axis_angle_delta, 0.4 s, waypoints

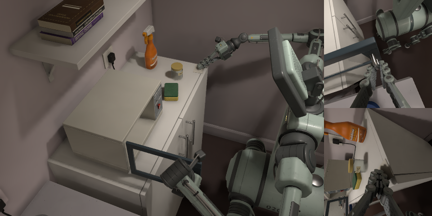R 549 -367 819, 69 53 -49, -39 -30 -87, 0. L 356 364 912, -6 -46 -88, -99 12 0, 9. Camera 214 882 1779, 30 -65 -70, -92 -38 -4

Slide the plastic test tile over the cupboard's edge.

right position: -2.9 -0.7 -0.3; rotation: -0.21 0.93 0.31 0.7; gripper: 0.0
left position: 0.0 0.0 0.0; rotation: 0.68 0.69 0.27 0.1; gripper: 0.0
